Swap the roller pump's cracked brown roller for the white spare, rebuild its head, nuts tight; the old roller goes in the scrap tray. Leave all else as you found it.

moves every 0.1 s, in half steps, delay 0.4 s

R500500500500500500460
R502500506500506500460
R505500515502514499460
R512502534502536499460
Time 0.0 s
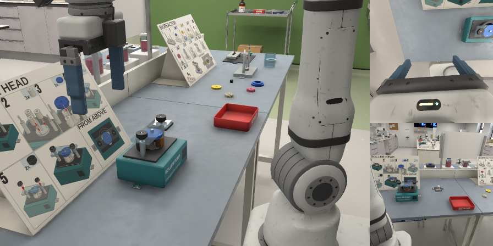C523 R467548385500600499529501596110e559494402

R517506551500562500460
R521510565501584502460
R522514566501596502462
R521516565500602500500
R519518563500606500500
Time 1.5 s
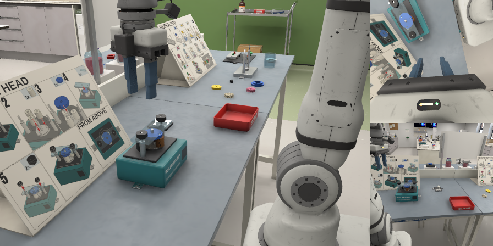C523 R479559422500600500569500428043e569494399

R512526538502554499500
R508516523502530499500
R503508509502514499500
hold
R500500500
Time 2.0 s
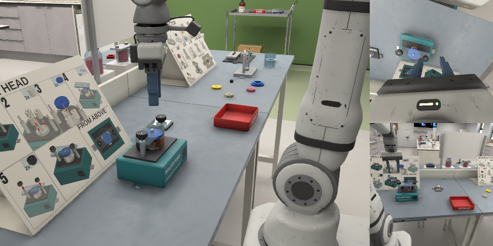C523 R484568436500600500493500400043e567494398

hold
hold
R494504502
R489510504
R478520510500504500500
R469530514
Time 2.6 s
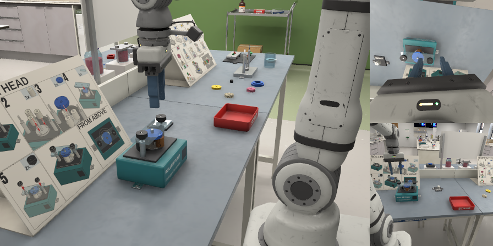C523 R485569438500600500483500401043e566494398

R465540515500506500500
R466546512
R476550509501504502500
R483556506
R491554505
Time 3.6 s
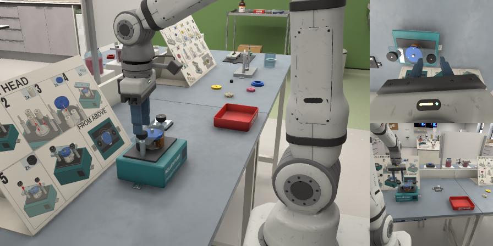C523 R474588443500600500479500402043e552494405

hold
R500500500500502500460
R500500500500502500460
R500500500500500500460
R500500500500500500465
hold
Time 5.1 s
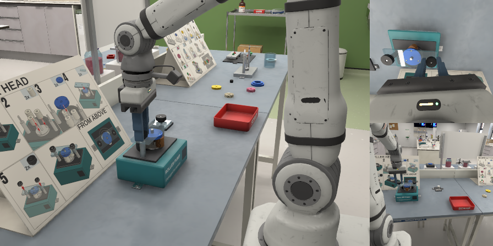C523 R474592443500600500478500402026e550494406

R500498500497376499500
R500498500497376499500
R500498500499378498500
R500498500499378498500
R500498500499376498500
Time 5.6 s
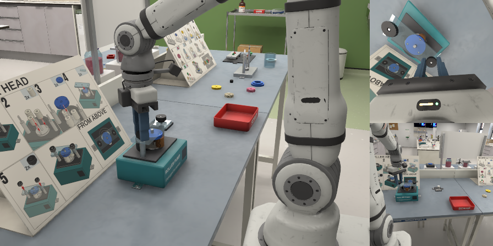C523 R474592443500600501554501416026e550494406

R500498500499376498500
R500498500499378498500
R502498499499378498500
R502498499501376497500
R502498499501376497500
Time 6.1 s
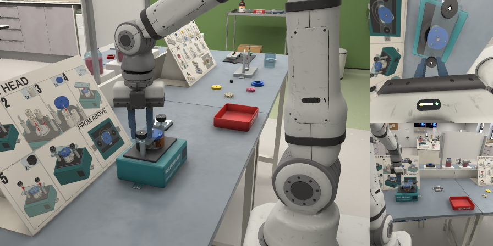C523 R474592443499600500599501513026e550494406

R502498499501378497500
R502498499501378497500
R502498499501376497500
R500498500501376497500
R500498500502378499500
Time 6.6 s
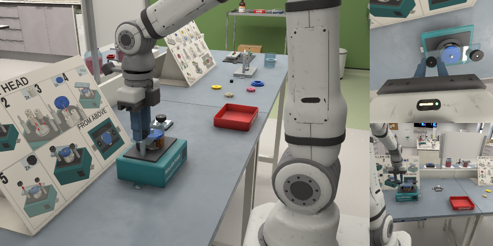C523 R474592443499600500521501598026e550494406

R500500500500378500500
R500498500500376500500
R500498500500376500500
R500498500500378500500
R500498500499378498500
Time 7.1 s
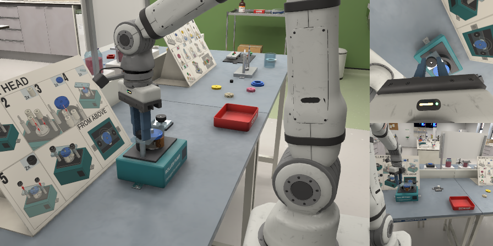C523 R474592443500600500429500570026e550494406

R500498500499376498500
R500498500499384498500
R500498500499426498500
hold
R500500500500496500500
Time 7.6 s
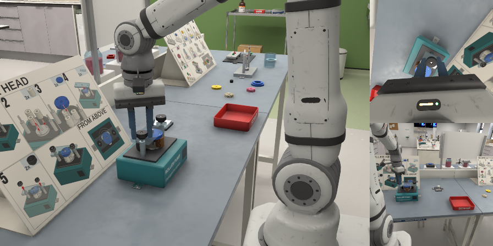C523 R474592443500600500410500456026e550494406

hold
hold
R500500500500500500510
R500500500500500500508
hold
hold
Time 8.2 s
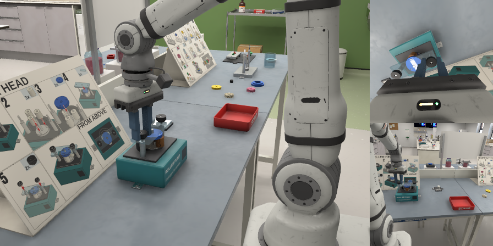C523 R474592443500600500438500422026e550494406

R500498500500508500500
R500498500500550500500
R500498500500596500500
R501500502500618500500
R501500502500622500500
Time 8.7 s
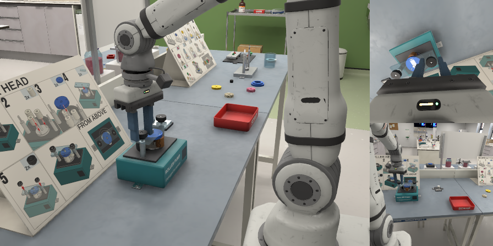C523 R474592443500600500437500422034e550494406

R500500500502622499500
R499500498502622499500
R500500500500624500500
R500500500501624502500
R500498500501622502500
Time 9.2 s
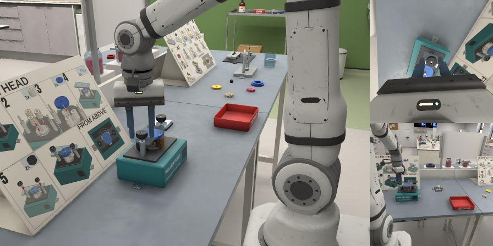C523 R474592443500600500400500501034e550494406

R500498500500622500500
R501500502500624500500
R500500500500624500500
R499500498500622500500
R500500500500622500500
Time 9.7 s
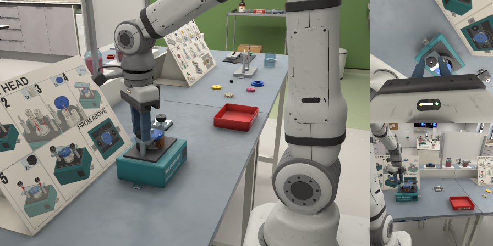C523 R474592443500600500467500595034e550494406

R500500500500622500500
R500500500501624502500
R500500500501624502500
R500500500500622500500
R500498500500622500500
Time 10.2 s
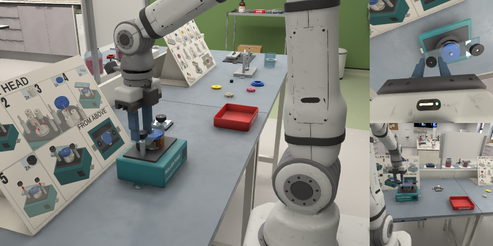C523 R474592443500600500563500578034e550494407

R500498500500622500500
R500500500501624502500
R500500500501624502500
R500500500500622500500
R500500500500622500500
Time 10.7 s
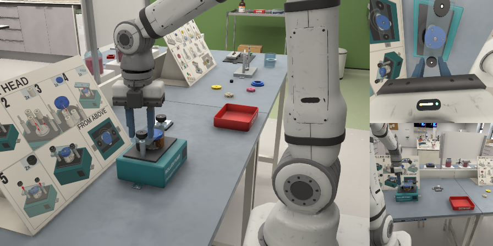C523 R474592443500600500597500477034e550494407

R500500500500622500500
R502500499500614500466
R500498500500574500500
R500500500
R500500500502504499500
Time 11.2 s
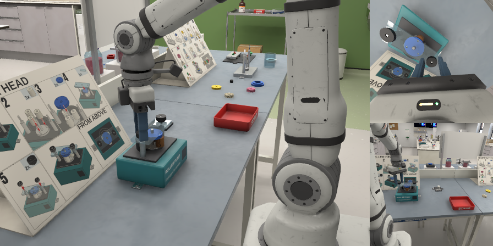C523 R474592443500600500522500402034e550494407

R500500500502492499500
R500500500500450500500
R500500500500404500500
R500500500500382500500
R500500500500378500500
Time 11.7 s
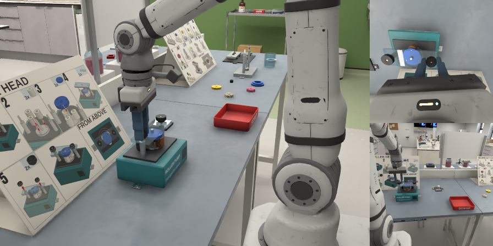C523 R474592443500600500479500402027e550494407

R500500500500378500500
R500500500500378500500
R500500500500376500500
R500500500499376498500
R500500500499378498500
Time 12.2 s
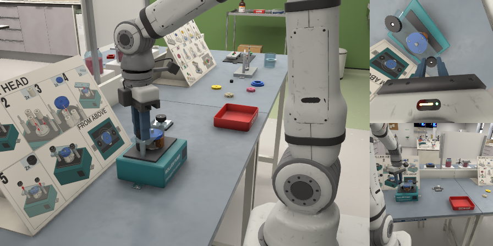C523 R474592443500600500572500430027e550494406

R500500500499378498500
R500500500499376498500
R500500500499376498500
R500500500499378498500
R500500500501378497500
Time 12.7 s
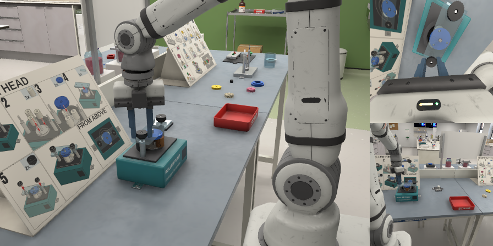C523 R474592443499600500594501534027e550494406

R500500500501376497500
R500500500501376497500
R501500502501376497500
R501500502500378500500
R501500502500378500500
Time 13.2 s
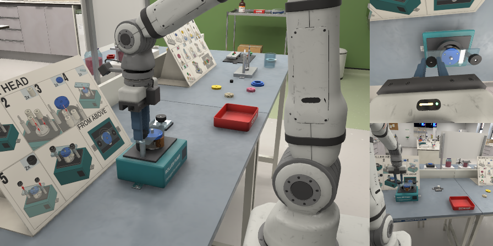C523 R474592443499600500521500598027e550494406

R501500502500376500500
R501500502500376500500
R501500502500378500500
R501500502500378500500
R501500502499376498500
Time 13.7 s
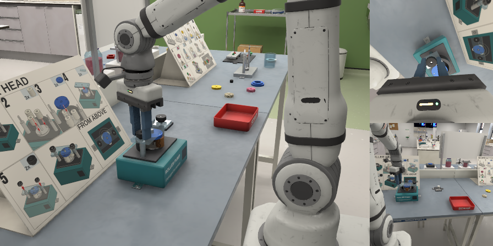C523 R474592443500600500421500562027e550494406

R501500502499376498500
R501500502500386500500
R501500502502428499500
R501500502502472499500
hold
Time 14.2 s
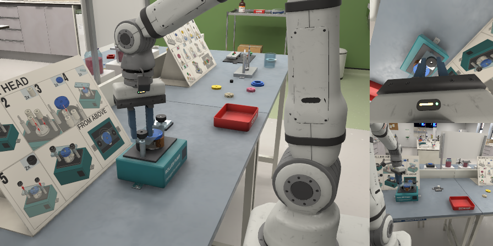C523 R474592443500600500416500446027e550494406

hold
R501500502500500500510
R501500502502500499508
hold
R500500500500500500500
R499498498500508500500
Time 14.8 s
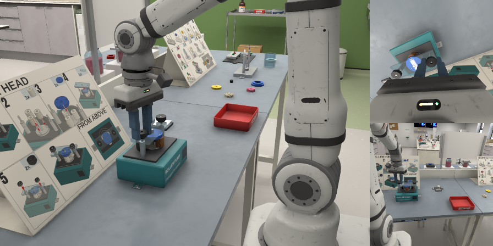C523 R474592443500600500438500422027e550494406

R500498500500550500500
R500500500500596500500
R500500500500618500500
R500500500500622500500
R500500500501622502500
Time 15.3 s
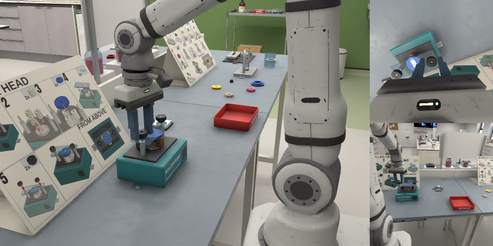C523 R474592443500600500436500423035e550494406

R500500500501624502500
R500500500500624500500
R500500500500622500500
R500500500500622500500
R500498500500624500500
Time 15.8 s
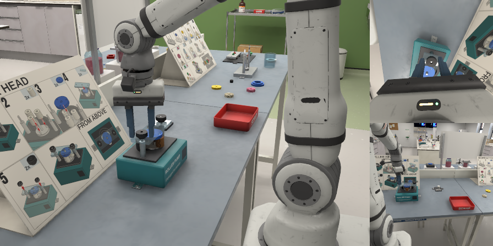C523 R474592443499600500403499523035e550494406

R500498500500624500500
R500500500500622500500
R500500500500622500500
R500500500500622500500
R500500500500624500500
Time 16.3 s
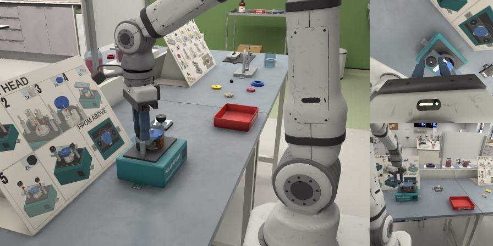C523 R474592443500600500468500595035e550494406

R500500500500624500500
R500500500501622502500
R500500500501622502500
R500500500500622500500
R500500500500624500500
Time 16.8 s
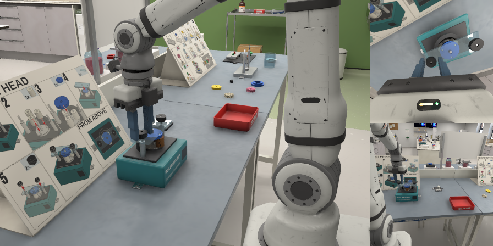C523 R474592443500600500571500570035e550494406

R500500500500624500500
R502498499500622500500
R500498500500622500500
R498500501503622501500
R500500500503622501500
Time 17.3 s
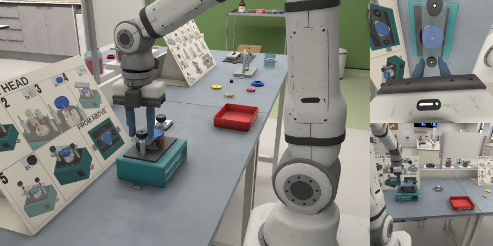C523 R474592443500600500594500466035e550494406

R500500500500614500465
R500500500500574500500
R500500500500528500500
hold
R501500502500500500500
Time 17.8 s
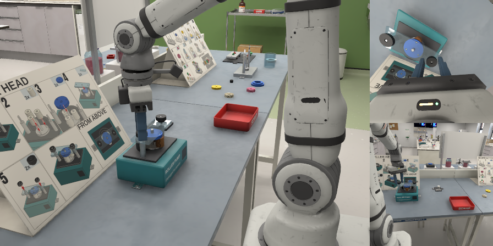C523 R474592443500600500500500400035e550494406

hold
R501500502500492500500
R501498502500450500500
R501498502500404500500
R501498502500380500500
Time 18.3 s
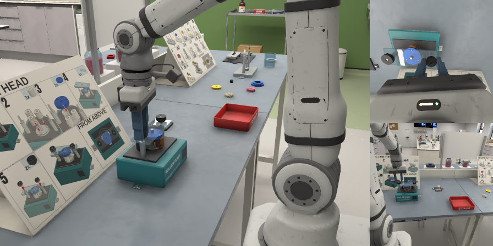C523 R474592443500600500478500402027e550494407

R501498502500376500500
R501498502499376498500
R501498502499374498500
R501498502499374498500
R501498502499376498500
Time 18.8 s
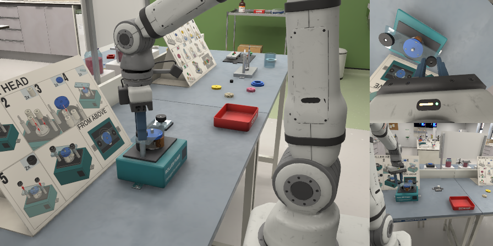C523 R474592443500600500534500406027e550494406

R501498502499376498500
R501498502499374498500
R499498503499374498500
R499498503501374497500
R499498503501376497500
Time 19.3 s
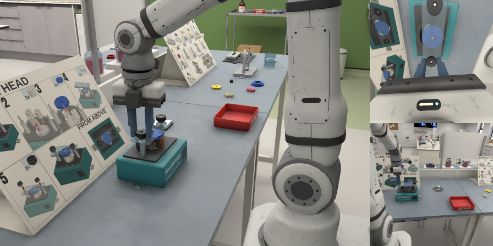C523 R474592443499600500599501489027e550494406

R499498503501376497500
R499498503502374499500
R498498501500374500500
R498498501500376500500
R498498501500376500500
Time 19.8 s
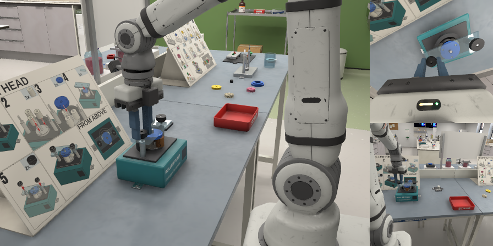C523 R474592443500600500543500590027e550494406

R498498501500376500500
R498498501500376500500
R498498501500376500500
R500498500500378500500
R500498500500378500500
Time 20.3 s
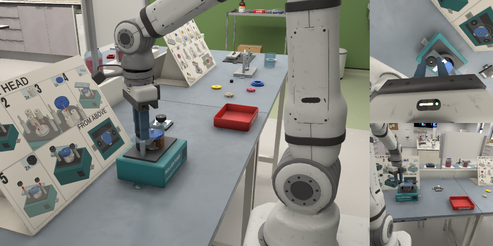C523 R474591443500600500437500578027e550494406

R500498500500376500500
R500498500499376498500
R500498500499386498500
R500500500500428500500
R500500500500472500500
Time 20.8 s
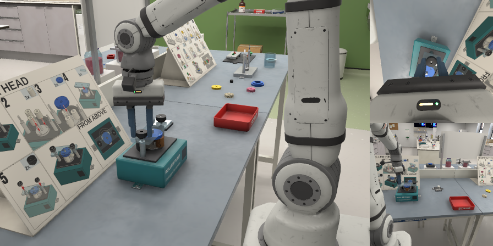C523 R474591443500600500403500477027e550494406

hold
hold
R500500500500500500510
R500500500500500500508
hold
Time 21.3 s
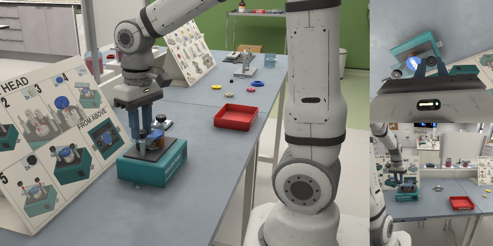C523 R474591443500600500437500422027e550494406

hold
R502498499500508500500
R500498500500550500500
R500500500500594500500
R500500500500618500500
